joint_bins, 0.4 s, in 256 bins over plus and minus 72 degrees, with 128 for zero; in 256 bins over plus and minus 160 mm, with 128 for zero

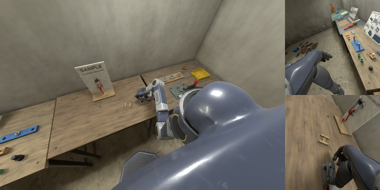R joints 23 17 10 79 32 -84 -72, 474 -316 861, 1 0 -100, 78 62 0, 15, tips 17 26 106, 18 68 108, 7 44 74, -10 40 66, -21 39 59. L joints 99 103 -65 119 68 -107 106, 341 480 1251, 25 8 -97, -3 -100 -9, 96, tips 15 12 123, 21 -106 124, 4 -106 125, -13 -107 122, -28 -104 102. Torso joints 690. Base. Head -36 53. Camera 92 -43 1544, 49 -36 -80, -59 -81 0

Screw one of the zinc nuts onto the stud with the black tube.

135 158 111 86 129 94 61 40 128 128 128 128 128 128 128 128 128 128 128 128 128 128 128 128 128 128 128 128 128 128 255 128 128 128 128 128 128 128 128 128 128 128 128 128 128 128 128 128 128 128 128 128
